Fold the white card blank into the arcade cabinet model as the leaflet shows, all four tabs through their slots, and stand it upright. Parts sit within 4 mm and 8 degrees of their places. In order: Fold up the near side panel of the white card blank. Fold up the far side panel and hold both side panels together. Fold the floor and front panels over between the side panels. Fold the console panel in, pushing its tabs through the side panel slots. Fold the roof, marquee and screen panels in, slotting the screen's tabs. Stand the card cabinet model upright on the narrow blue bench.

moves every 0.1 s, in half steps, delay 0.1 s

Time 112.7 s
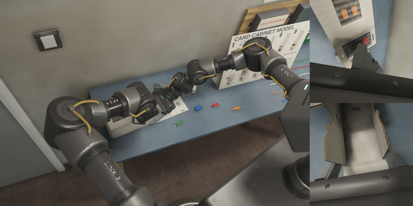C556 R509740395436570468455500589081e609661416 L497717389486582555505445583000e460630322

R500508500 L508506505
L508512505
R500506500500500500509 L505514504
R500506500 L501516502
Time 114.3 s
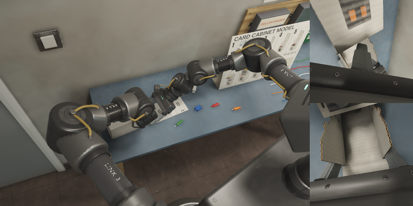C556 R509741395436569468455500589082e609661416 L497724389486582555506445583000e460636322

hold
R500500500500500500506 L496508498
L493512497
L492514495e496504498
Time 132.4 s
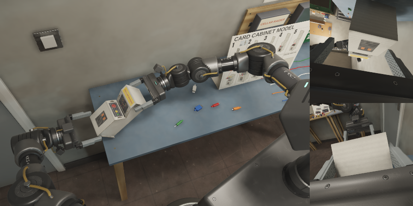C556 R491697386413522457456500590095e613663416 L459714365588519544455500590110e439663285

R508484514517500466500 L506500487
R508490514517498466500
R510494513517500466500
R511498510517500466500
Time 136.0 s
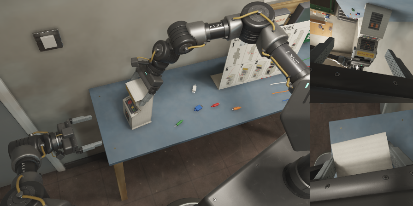C556 R496698392453585476456500590098e590623412 L460714361588519544456500590110e438663280

hold
R510480505
R527448514
R546426521
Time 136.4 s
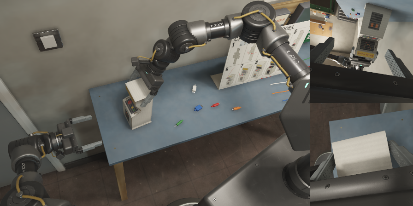C556 R497696393453585476456500590110e590622412 L460714361588519544456500590110e438663280

R561424523
R574438520
R582450517
R567466513
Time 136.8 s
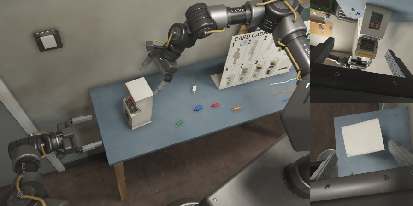C556 R510682397452585477456500590110e603613416 L460714361588519544456500590110e438663280

R536482506
hold
hold
hold
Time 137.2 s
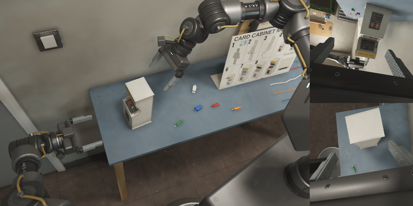C556 R517679398452585476456500590110e612611417 L460714361588519544456500590110e438663280

R500500500
L502498499
R503498501
R503500501
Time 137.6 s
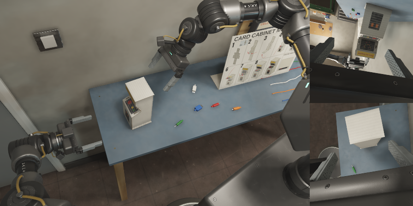C556 R517679398453585476456500590110e612611417 L460714361588519544456500590110e438663280

R501500502
hold
hold
hold
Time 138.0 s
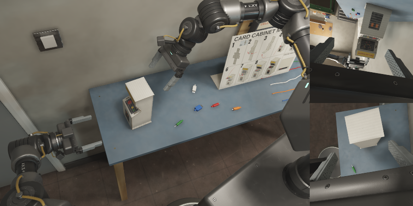C556 R517679398453585476456500590110e612611417 L460714361588519544456500590110e438663280

hold
hold
hold
hold
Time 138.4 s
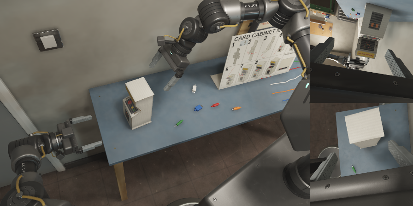C556 R517679398453585476456500590110e612611417 L460714361588519544456500590110e438663280

hold
hold
hold
hold
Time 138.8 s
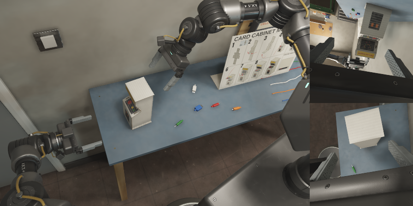C556 R517679398453585476456500590110e612611417 L460714361588519544456500590110e438663280

done
